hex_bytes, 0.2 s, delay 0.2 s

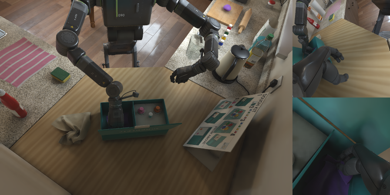R -24 953 393, 1 100 -9, 13 -9 -99, 0, tips 18 43 123, 25 56 126, 5 50 123, -10 43 56, -22 42 51. L 299 866 666, 0 100 0, 100 0 -4, 46, tips 15 -16 124, 24 -77 125, 6 -77 125, -10 -40 66, -21 -39 60. Base. Camera 988, 10 85 52, 99 -12 0

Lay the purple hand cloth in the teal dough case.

8047FC7F1800800800D697F67A080C8068397FD80983C80B8017FB8327F48037FF80080080080080080086A800800800800800800800800800800800800800800800800800800
